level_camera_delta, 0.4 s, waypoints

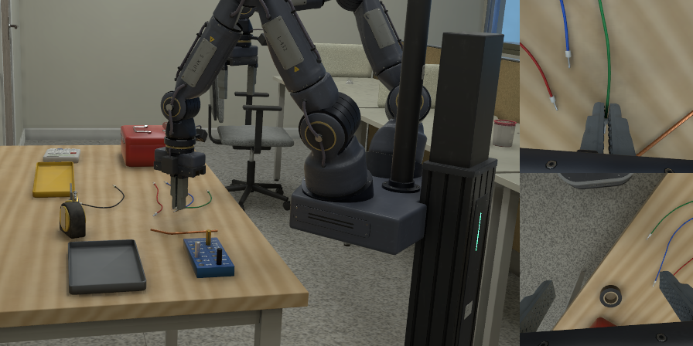R -47 256 1878, 0 100 0, -58 0 -82, 110. L -159 468 1545, 1 100 0, 84 -1 -54, 4. Camera 1309, 1 24 97, 100 -5 0

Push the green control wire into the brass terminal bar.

R500500500500500500500 L379412553500543500496
